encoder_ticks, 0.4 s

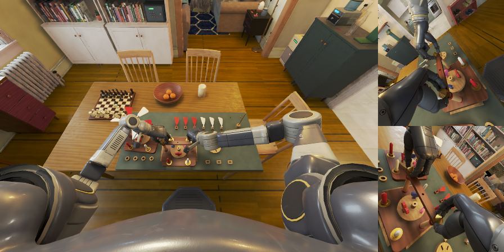R joints 30 64 -125 96 14 -46 80, 420 -21 188, 0 1 -100, 87 49 0, 21, tips 15 27 124, 24 62 125, 6 63 125, -10 40 66, -22 39 59. L joints 65 34 -86 83 70 -72 -72, 421 157 188, 0 0 -100, -14 99 0, 22, tips 15 -26 125, 24 -63 126, 6 -64 125, -10 -40 66, -21 -39 60. Torso joints 775. Base. Head 0 58. Camera 103 0 872, 53 0 -85, 0 -100 0
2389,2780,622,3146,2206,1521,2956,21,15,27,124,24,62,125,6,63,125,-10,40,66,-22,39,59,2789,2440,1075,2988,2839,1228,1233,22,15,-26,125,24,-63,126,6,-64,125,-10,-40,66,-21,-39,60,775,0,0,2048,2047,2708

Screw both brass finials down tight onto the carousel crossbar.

2389,2780,623,3146,2206,1520,2956,5,16,40,121,23,57,124,6,59,124,-10,40,60,-20,40,55,2789,2440,1075,2988,2839,1228,1232,5,16,-36,122,23,-61,125,6,-59,124,-10,-41,63,-21,-39,57,775,0,0,2048,2048,2707
